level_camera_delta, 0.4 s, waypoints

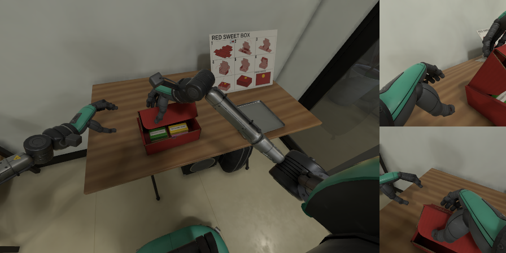R -103 377 366, -44 88 -15, -42 -5 91, 62, tips 15 8 124, 21 85 126, 4 85 126, -13 85 122, -27 89 109. L -262 434 378, 48 72 50, 7 53 -84, 70, tips 15 -4 125, 21 -89 126, 4 -89 126, -13 -90 122, -27 -90 109. Base. Head -20 41. Camera 1245, 5 77 63, 100 -6 0

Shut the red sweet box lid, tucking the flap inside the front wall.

R502501502499500500497t498503501m500500500r500500500l500501500 L501500501500500500499t500500500i500500500m500500500r500501500l500498500 B500500500
